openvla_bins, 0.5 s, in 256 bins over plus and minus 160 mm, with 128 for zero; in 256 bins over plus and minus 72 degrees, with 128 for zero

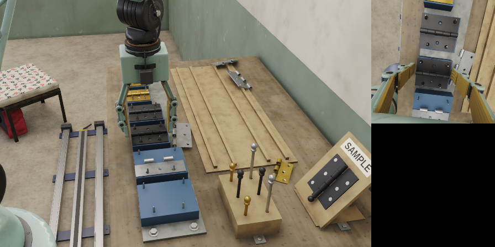R -108 9 1077, 0 83 56, 98 -10 15, 112. Base. Camera 659, 1 -83 -56

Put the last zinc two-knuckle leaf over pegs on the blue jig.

129 112 117 128 128 128 162 128 128 128
